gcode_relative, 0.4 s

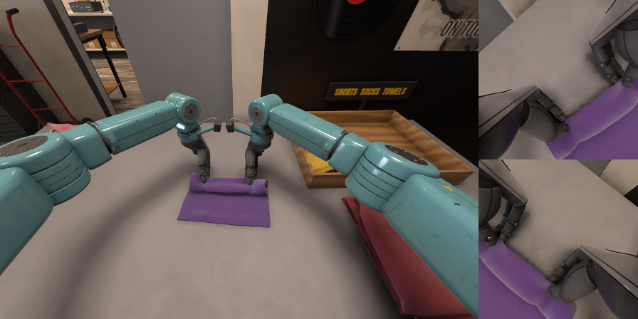R 571 -31 842, -62 12 -78, 78 -3 -63, 4, tips 14 31 125, 22 48 125, 1 51 126. L 576 108 842, -63 -8 -78, -78 3 63, 2, tips 16 -34 124, 21 -50 125, 4 -52 127. Base. Head 0 43. Camera 186 0 1283, 73 0 -68, 0 -100 0

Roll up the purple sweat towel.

T1 G91 G1 X1.1 Y0.1 Z7.0 A-0.7 B-9.3 C-1.3 S0.1
T2 G91 G1 X1.1 Y0.9 Z7.4 A0.0 B-9.5 C-1.5 S0.0
